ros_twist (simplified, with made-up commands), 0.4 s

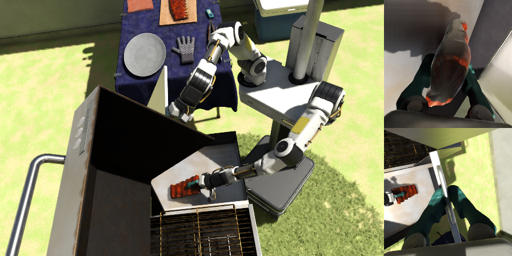R 627 -123 1329, 67 -18 -72, 54 -55 64, 0. L 577 -139 776, 49 -66 -57, 35 -46 82, 30. Camera 965 391 2165, -38 -45 -81, -65 75 -11

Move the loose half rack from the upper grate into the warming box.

right_twist: {linear: {x: 0.000, y: 0.000, z: 0.000}, angular: {x: 0.00, y: 0.00, z: 0.00}}
right_gripper: {position: 0.000}
left_twist: {linear: {x: -0.001, y: 0.002, z: -0.054}, angular: {x: 0.09, y: 0.06, z: 0.00}}
left_gripper: {position: 0.052}
